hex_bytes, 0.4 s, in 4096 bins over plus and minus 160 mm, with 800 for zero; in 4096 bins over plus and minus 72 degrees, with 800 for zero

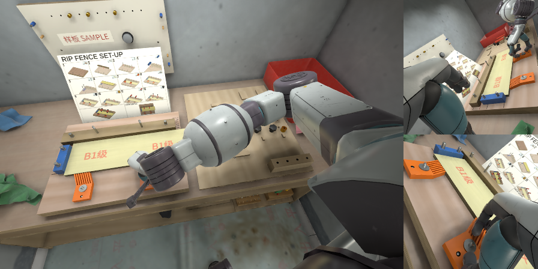R -193 601 254, -2 100 2, -71 -3 71, 20, tips 24 30 134, 25 86 136, 9 53 89. L -711 413 186, 26 94 23, -71 35 -62, 119, tips 21 14 152, 30 -130 154, 6 -130 154. Base. Head -27 54. Camera 654, 0 81 59, 100 0 0

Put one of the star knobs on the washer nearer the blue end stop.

80181163F800800800D607FF8127FA80080080080080780C800800800800800800000800800800800800800800800800800800800800800
